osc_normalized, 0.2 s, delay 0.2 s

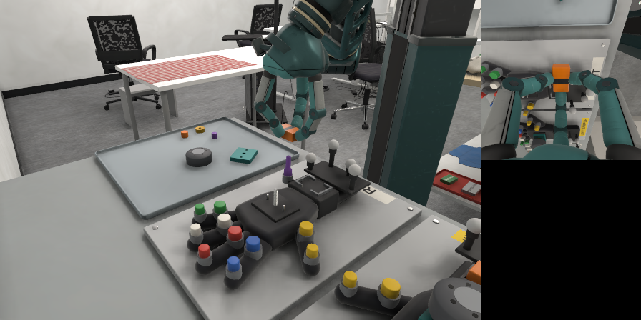R 190 341 124, 0 0 -100, -98 -21 0, 24, tips 0 -21 152, 19 11 151, -16 10 151. Base. Camera 211 845 332, 12 -88 -47, -99 -12 -3

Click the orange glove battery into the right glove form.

[-0.073, 0.109, -0.077, 0.002, -0.003, 0.013, 0.87, 0.000, 0.000, 0.000, 0.000, 0.000, 0.000, 0.000, 0.000, 0.000, 0.000, 0.000, 0.000]
